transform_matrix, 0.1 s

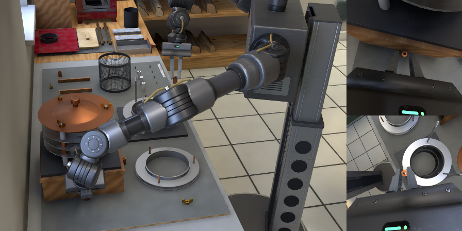R 388 51 205, -5 50 -87, 100 10 0, 15. L 591 571 61, 20 -55 -81, -94 -35 0, 26. Base. Camera 215 1630 1019, 9 -84 -53, -99 -13 3
right matrix: -0.086 0.995 -0.049 0.388 0.863 0.098 0.495 0.051 0.498 0.000 -0.867 0.205; gripper: 0.015
left matrix: 0.285 -0.936 0.205 0.591 -0.758 -0.351 -0.549 0.571 0.586 0.001 -0.810 0.061; gripper: 0.026
base: 0.000 0.000 0.000

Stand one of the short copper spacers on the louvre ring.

right matrix: -0.086 0.995 -0.047 0.388 0.863 0.098 0.495 0.055 0.497 0.002 -0.868 0.203; gripper: 0.000
left matrix: 0.285 -0.936 0.205 0.591 -0.758 -0.351 -0.550 0.571 0.586 0.001 -0.810 0.061
